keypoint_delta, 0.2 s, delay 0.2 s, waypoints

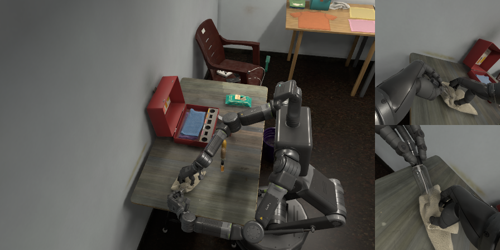R -64 1506 1021, 0 100 -5, -100 0 3, 32, tips 14 18 125, 21 64 126, 4 65 126, -12 62 122, -28 67 109. L -106 1427 909, 22 41 89, 97 0 -24, 13, tips 15 -32 124, 21 -56 125, 4 -63 125, -13 -54 121, -28 -55 109. Base. Camera 2257, -3 71 71, 100 4 0

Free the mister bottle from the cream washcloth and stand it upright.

R500504500478500501520500500t501502500i500490499m500490499r500491500l501490500 L500500499487500503512500497t501476491i499507497m501515493r500499500l500500500 B500500500
